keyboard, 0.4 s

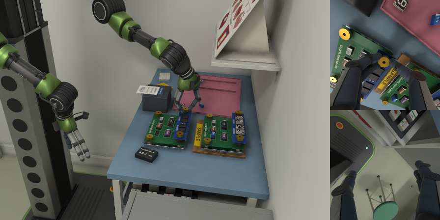R -315 721 917, 23 96 -17, 60 -28 -75, 126, tips 0 -75 146, 12 74 147, -12 74 147. L 94 631 1084, -4 100 0, 97 4 26, 15, tips 0 16 145, 12 -16 147, -12 -15 146. Base. Camera 1503, 1 51 86, 100 -2 0

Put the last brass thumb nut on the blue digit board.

L> r1 e31 x14
